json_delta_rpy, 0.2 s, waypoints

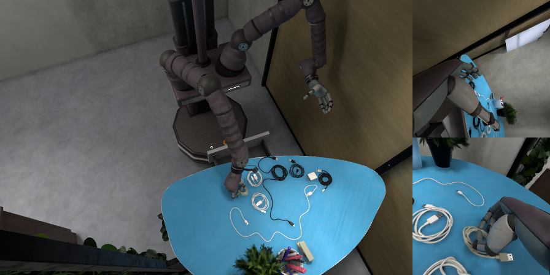R 734 -65 737, 29 18 -94, 53 -85 0, 0, tips 17 30 122, 17 47 124, 7 35 77, -9 32 67, -22 32 60. L 495 430 971, 73 -68 8, -67 -69 27, 114, tips 15 24 137, 21 -109 141, 4 -109 141, -13 -110 136, -28 -111 118. Camera 1048 -274 2103, -45 10 -89, 32 95 -6

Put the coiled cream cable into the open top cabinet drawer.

{"right": {"position": {"x": 0.6, "y": -0.3, "z": 6.5}, "thumb": {"thumb_x": 0.0, "thumb_y": 4.0, "thumb_z": -2.0}, "index": {"index_x": 1.1, "index_y": -4.8, "index_z": -2.9}, "middle": {"middle_x": 0.0, "middle_y": 0.0, "middle_z": -3.8}, "ring": {"ring_x": 0.0, "ring_y": 0.5, "ring_z": -3.8}, "little": {"little_x": 0.0, "little_y": 0.5, "little_z": -2.8}}, "left": {"position": {"x": -0.2, "y": -0.6, "z": 0.3}, "rotation": {"roll": 0.1, "pitch": -0.1, "yaw": 0.0}}}
